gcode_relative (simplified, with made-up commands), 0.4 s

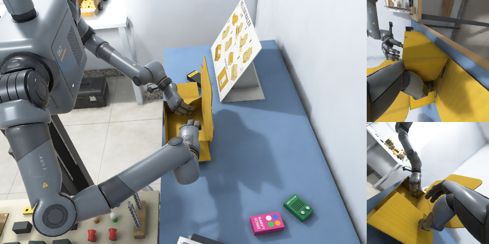R 457 -85 99, 21 55 -81, 0 83 56, 57, tips 15 10 123, 27 83 125, 6 83 124, -16 83 121. L 460 136 23, 75 -1 -66, 1 100 -1, 0, tips 18 -41 122, 24 -56 125, 6 -52 125, -13 -49 119. Base. Camera 458 -791 932, -2 69 -72, 100 -5 -8

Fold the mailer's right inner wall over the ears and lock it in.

T1 G91 G1 X-1.7 Y-16.2 Z27.0 A0.9 B1.8 C2.7 S56.9
T1 M100 (thumb) 1.1 0.1 0.4
T2 G91 G1 X-3.3 Y12.0 Z-1.6 A0.1 B0.6 C1.3 S0.1
